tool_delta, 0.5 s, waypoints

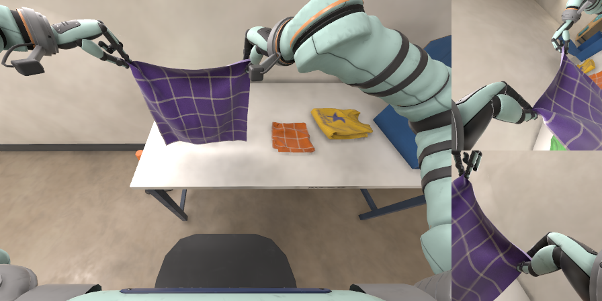R 51 182 380, -17 88 44, -32 -47 82, 0, tips 12 32 105, 14 43 105, 6 38 53. L -238 172 381, 36 86 36, -61 51 -61, 0, tips 14 -34 105, 14 -44 106, 5 -38 53. Base. Head 0 48. Camera 565, 0 82 58, 100 0 0

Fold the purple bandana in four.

R462426494515503494500t503525489i505476488m500500500 L571505509489500501500t501476489i505525488m500500500 B500500500
